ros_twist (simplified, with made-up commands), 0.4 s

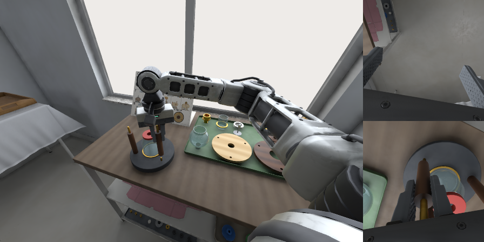R 452 -148 156, -1 0 -100, 24 97 0, 20. L 308 274 471, 0 -1 -100, -34 94 -1, 110. Base. Head -31 35. Camera 116 -45 465, 71 -42 -57, -51 -86 0

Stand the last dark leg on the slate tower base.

right_twist: {linear: {x: 0.002, y: 0.005, z: -0.002}, angular: {x: 0.00, y: 0.00, z: 0.00}}
right_gripper: {position: 0.009}
left_twist: {linear: {x: 0.000, y: 0.000, z: 0.000}, angular: {x: 0.00, y: 0.00, z: 0.00}}
left_gripper: {position: 0.110}
cmd_vel: {linear: {x: 0.000, y: 0.000}, angular: {z: 0.000}}
head: {pan: 0.00, tilt: 0.00}
